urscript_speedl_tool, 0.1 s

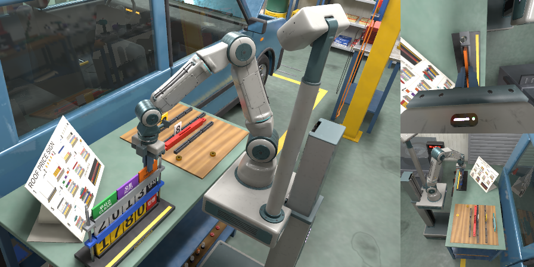R -111 817 962, 0 100 1, 84 0 -54, 5. Base. Camera 1905, 5 56 82, 100 -9 0

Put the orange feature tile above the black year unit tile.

speedl(in_tool([0.001, 0.003, 0.018, 0.00, 0.00, 0.00]), a=5)
rq_move(240)
set_base([0.000, 0.000, 0.00])
